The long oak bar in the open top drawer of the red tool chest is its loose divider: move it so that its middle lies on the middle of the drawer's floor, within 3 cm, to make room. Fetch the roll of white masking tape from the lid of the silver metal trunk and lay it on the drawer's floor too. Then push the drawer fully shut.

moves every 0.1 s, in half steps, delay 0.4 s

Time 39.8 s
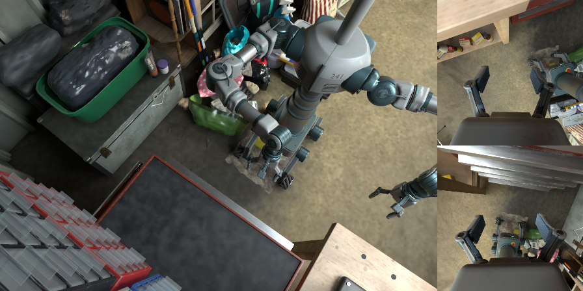C570 R546771319486593467409501542096e503729399 L656774288469593479442500582080e732721354

hold
hold
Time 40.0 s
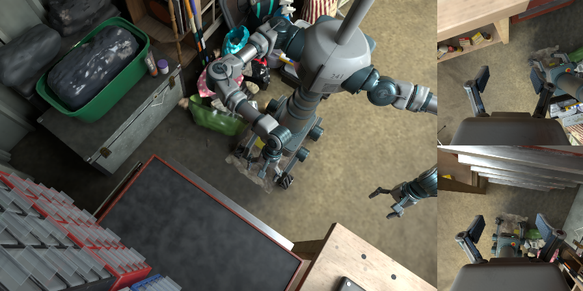C570 R546771319486593467409501542096e503729399 L656774288469593479442500582080e732721354

done
